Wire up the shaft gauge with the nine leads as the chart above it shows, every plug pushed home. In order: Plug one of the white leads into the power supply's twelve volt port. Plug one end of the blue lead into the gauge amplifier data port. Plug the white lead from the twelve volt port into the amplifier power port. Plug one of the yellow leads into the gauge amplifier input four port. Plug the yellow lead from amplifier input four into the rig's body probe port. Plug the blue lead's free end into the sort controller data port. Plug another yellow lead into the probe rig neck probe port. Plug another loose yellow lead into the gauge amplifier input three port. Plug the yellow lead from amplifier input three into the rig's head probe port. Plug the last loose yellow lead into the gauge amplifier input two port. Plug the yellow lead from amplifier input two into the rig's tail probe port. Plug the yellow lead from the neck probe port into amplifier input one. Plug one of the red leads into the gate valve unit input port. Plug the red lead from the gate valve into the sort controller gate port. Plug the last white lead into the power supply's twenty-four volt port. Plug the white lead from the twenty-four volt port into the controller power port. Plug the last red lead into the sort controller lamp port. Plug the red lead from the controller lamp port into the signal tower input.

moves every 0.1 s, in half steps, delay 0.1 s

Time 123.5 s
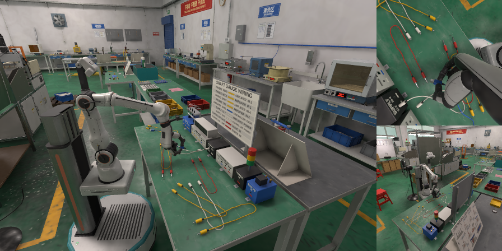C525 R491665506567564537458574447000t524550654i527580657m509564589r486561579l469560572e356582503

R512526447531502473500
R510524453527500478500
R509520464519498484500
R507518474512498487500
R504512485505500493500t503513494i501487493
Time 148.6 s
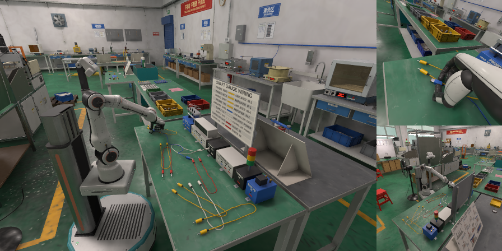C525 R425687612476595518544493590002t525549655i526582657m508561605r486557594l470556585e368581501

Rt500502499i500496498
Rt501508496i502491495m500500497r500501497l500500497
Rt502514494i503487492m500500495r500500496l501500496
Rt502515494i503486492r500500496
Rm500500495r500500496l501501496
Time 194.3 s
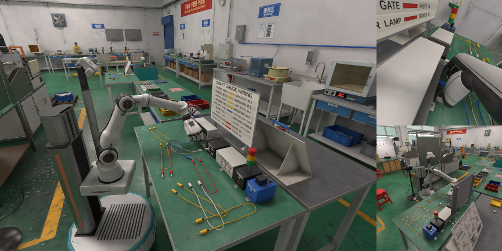C525 R523679553527596509537498407000t524552654i526581657m510564589r486561579l469560572e403591524

R496498497t500503499i500496499
Rt499500500i499500500
Rt500499500i500501500
Rt500498499i500502499
Rt500498499i500502499
Rt500495500i499505499m500499502r500499502l500499502
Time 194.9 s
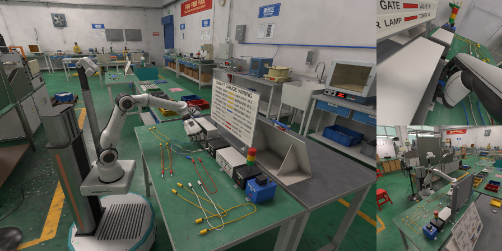C525 R523679553527596509538498407003t523549653i525584656m510564589r486561579l469560572e403591524

Rt500495501i499506500m500499508r500496504l500500504
Rt501497501r500497509l500498505
Rt501499501i500501501m499500509r500499506l501497508
R496494497i500499500m499500508r500500504l501498505
R487480493m499499507r500500503l501500504
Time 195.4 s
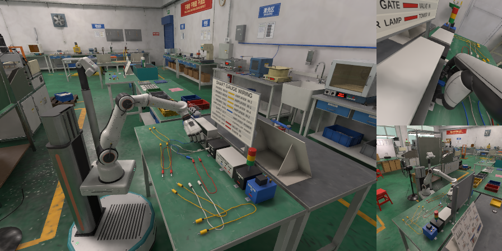C525 R523679553527596509538498407009t524545655i525589657m509562600r486558588l469557581e403591524

R479462486r500500503l501500502
R477446471m500500502r500500503l500500502
R476442452503500501500r500500503
R475458432m500501501r500500503l500499502
R478480420501500502500l501499501
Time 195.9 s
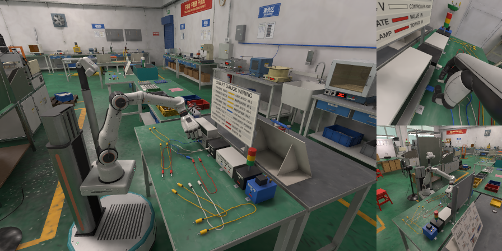C525 R517667543527596510538499407009t524545655i525589657m509561604r486557592l469557583e393586516

R481500427l501499501
R484510441501500502500r500500501
R487516462m500500501
R493518477
R496512491
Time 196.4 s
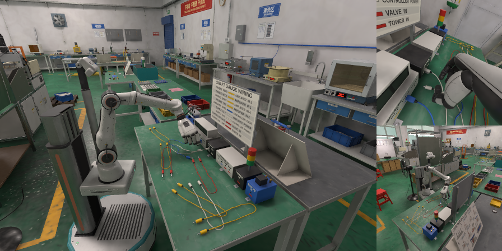C525 R513670529526596512539501408009t524545655i525589657m509561605r486557594l470556584e387584511

hold
hold
R508510503500498500500
R517526507
R524542512500496500500
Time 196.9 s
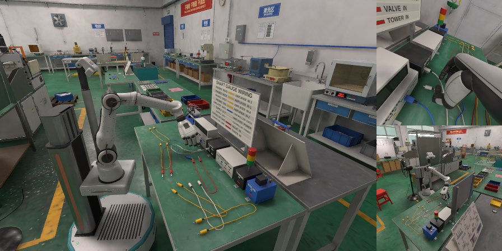C525 R515673530526596511539500408009t524545655i525589657m509561605r486557594l470556584e390584512

R523550515499494498500
R516548510
R508542503
R502530499
R497522499
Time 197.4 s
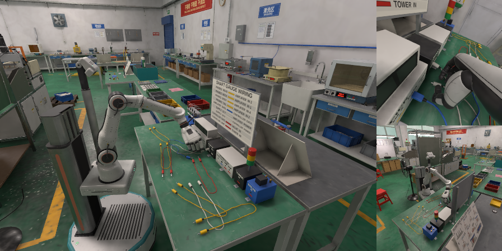C525 R519685532526596511542499409009t524545655i525589656m509561605r486557594l470556584e396586515

R497516499
R497512499i500499500
hold
hold
R499502498
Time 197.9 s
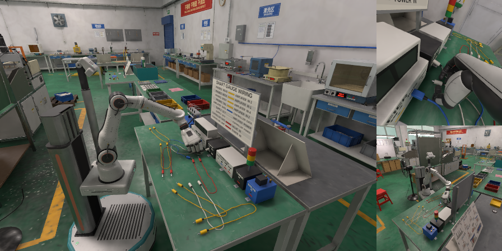C525 R519687532526596511542499409009t524545655i525589656m509561605r486557594l470556584e396586515

Rt500505500i500495500
hold
hold
Rt500503500i501495500
Ri501495500
Rt500502500i501495500
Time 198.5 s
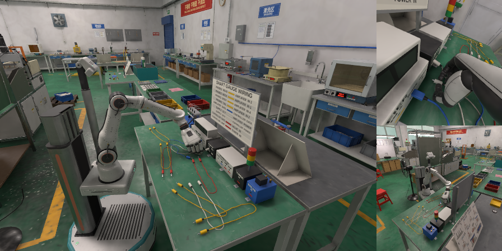C525 R519687532526596511542499409000t525551655i526583657m509561605r486557594l470556584e397587515

Rt500500499i500498499
Rt501506497i501493496m500500497r500500497l500500498
Rt501511495i502488494m500499495r500500496l501500496
Rt501513494i502487493r500500496l501501496
Ri502488494m500500495r500500496l501501496
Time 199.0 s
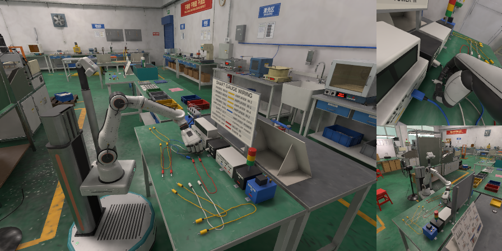C525 R519687532526596511541499409000t525552654i526580656m509561601r486557590l470556581e397587515

Rm500500495r500500496l501501496
Rr500500496
Rm500500496r500501496l500501497
Ri502488494m500500496r499501496l500501497
hold
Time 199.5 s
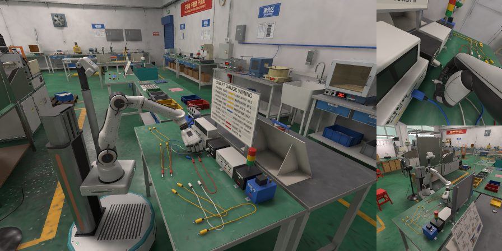C525 R519687532526596511541500409000t524552654i526580656m509561594r486558584l470558576e397587515

Rm500501496r499501496l500501497
R497488499
R497468499
R498440501505500502500t502512495m500502498r500502499l500501499
R496418500509504504500t501511496i502489495r500502499
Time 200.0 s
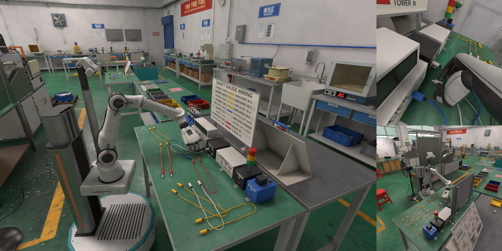C525 R519681533526596513541501409000t524552654i526580656m509563590r486559580l469559573e394586514

R491406500513506507500t501509496i502491496r500502499
R489404501516506510500t501508497i501492497r500502499
R482428504518504509500t502509496i502491495
R473466509518504509500t502510495i502489494
R472514512518506509500t502512494i503488493
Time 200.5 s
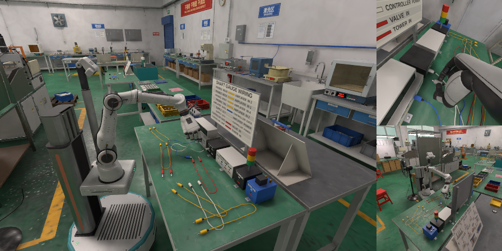C525 R514662535520595525536517408000t524552654i526580656m509564589r486561579l469560572e389584510

R482560509517506507500
R499574507514504506500t502511495i502489494
R516562510513504504500t501512495
R525540510509504504500t502512494i501488493
R524524508
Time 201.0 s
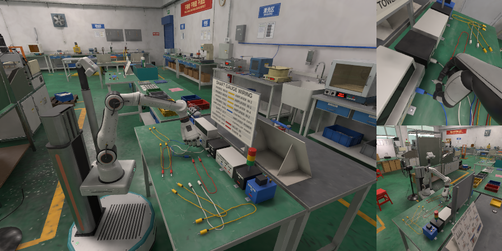C525 R515677539516592536530530410000t524552654i526580656m509564589r486561579l469560572e395586512

R516512505i502488494
R506502504t502511495i502490495
Rt502509496i502491496
Rt501505498i501495498m500500499
hold
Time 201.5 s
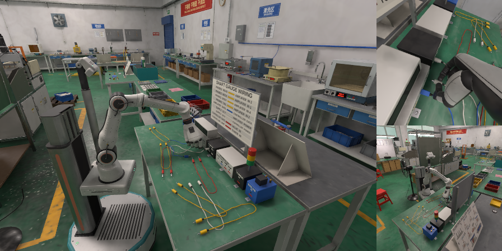C525 R518679540516592536530531410000t524552654i526580657m509564589r486561579l469560572e398587513

hold
R507494501500502504500
R515490504499506507500
R516494505501504506500i501494496m500500501
R513498507t501507497i501492496
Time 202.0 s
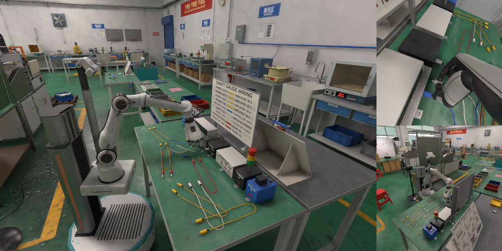C525 R520678540514592536526531409000t524552654i526580657m509564588r486561579l469560572e401588514

R511498504t501509496i501491495
R508496503t501505498i501495498
R505498502
R504498500
hold
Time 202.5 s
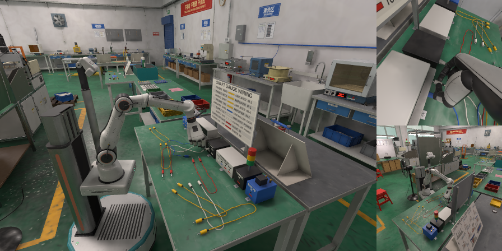C525 R523678542513592536526532409000t524552654i527580657m509564589r486561579l469560572e404589515

Rt501507497i500493496
R500498500t502508497i501492496
Rt502509496i502491495
Rt502511495i502489494
Rt502513494i502488493
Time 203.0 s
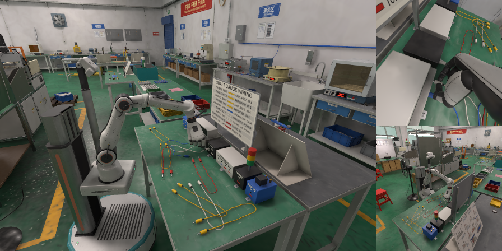C525 R523678542513592536526532409000t524552654i526580656m509564589r486561579l469560572e404589515

R500498500498494496500
R502498499497488495500
R502498499499486494500
R502498499499486494500
R502498499498490496500
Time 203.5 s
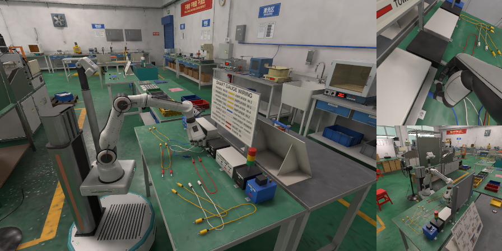C525 R523678542513592536536529412000t524553654i526580656m509564589r486561579l469560572e402588514

R503496501499496498500
R504496503
hold
hold
R502496504
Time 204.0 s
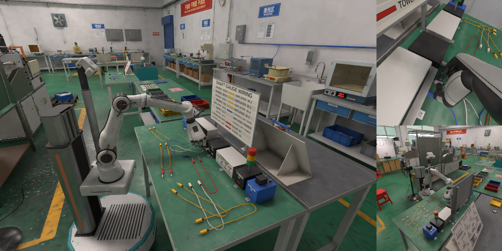C525 R523678542513592536538529412000t524553654i526580656m509564589r486561579l469560572e402588514

R504496504
R505496506
R508496507
R508496507
R508498507
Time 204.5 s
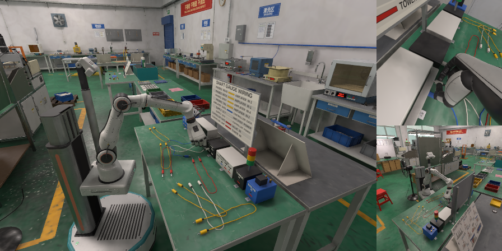C525 R524678542513592536538529412000t523553654i526580657m509564589r486561579l469560572e402589514

R509498509
R512498510
R511498508
R510498506
Rt505511495
